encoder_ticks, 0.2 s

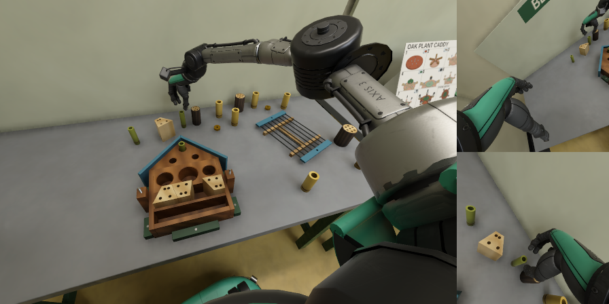R joints 103 25 -120 54 107 -35 9, 710 -173 111, 1 1 -100, 95 31 1, 33, tips 15 23 125, 24 71 126, 7 71 125, -10 40 66, -21 39 59. L joints 110 85 -64 117 95 -91 24, 410 331 396, 0 0 -100, -99 16 0, 96, tips 15 12 123, 21 -106 124, 4 -106 125, -13 -107 122, -28 -104 102. Torso joints 271. Base. Head -28 43. Camera 115 -38 503, 58 -34 -74, -46 -88 5
3219,2336,681,2661,3266,1646,2147,33,15,23,125,24,71,126,7,71,125,-10,40,66,-21,39,59,3294,3011,1323,3377,3124,1011,2326,96,15,12,123,21,-106,124,4,-106,125,-13,-107,122,-28,-104,102,271,0,0,2048,1731,2537

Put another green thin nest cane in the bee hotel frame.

3215,2335,680,2662,3262,1650,2149,33,15,23,125,24,71,126,7,71,125,-10,40,65,-22,39,59,3294,3011,1323,3376,3124,1011,2326,96,15,12,123,21,-106,124,4,-106,125,-13,-107,122,-28,-104,102,271,0,0,2048,1732,2537
